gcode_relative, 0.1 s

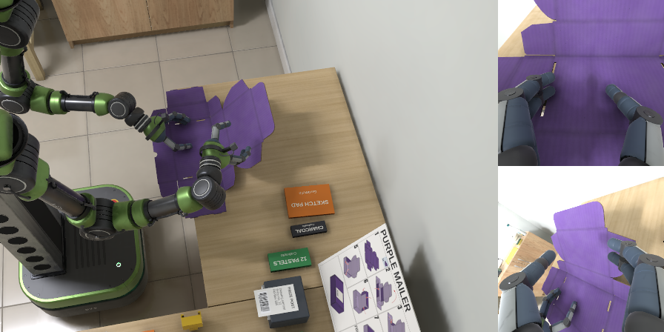R 633 -73 990, 63 64 -44, 43 -76 -49, 78, tips 0 -47 145, 12 47 147, -12 48 147. L 493 87 800, 85 3 -52, -2 -100 -10, 76, tips 0 46 145, 12 -46 147, -12 -47 146. Base. Camera 475 -935 2434, 11 46 -88, 98 -19 2

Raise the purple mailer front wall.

T1 G91 G1 X-21.0 Y-1.7 Z-12.1 A-2.4 B2.4 C-0.9 S69.3
T1 M100 (thumb) 0.0 1.3 0.0
T1 M100 (index) 0.0 -1.2 0.0
T1 M100 (middle) 0.0 -0.9 0.0
T2 G91 G1 X0.7 Y0.1 Z-0.4 A-0.1 B3.5 C0.4 S78.6
